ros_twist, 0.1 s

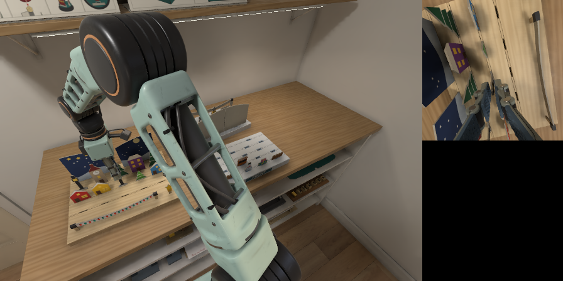R 513 209 98, 0 1 -100, -100 1 0, 10. Base. Head -27 43. Camera -6 97 636, 66 -33 -68, -45 -89 0

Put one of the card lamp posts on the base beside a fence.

twist: {linear: {x: 0.000, y: 0.000, z: 0.000}, angular: {x: 0.00, y: 0.00, z: 0.00}}
gripper: {position: 0.000}
cmd_vel: {linear: {x: 0.000, y: 0.000}, angular: {z: 0.00}}
head: {pan: 0.00, tilt: 0.00}
